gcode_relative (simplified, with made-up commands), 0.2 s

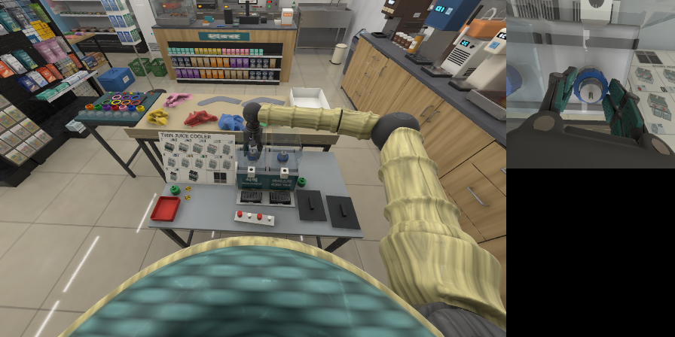R 749 20 223, 0 1 -100, 26 96 1, 55. Base. Head 1 50. Camera 127 1 846, 64 2 -77, 3 -100 0

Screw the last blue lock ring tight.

G91 G1 X0.0 Y0.0 Z0.0 A-0.1 B0.0 C-11.5 S46.4
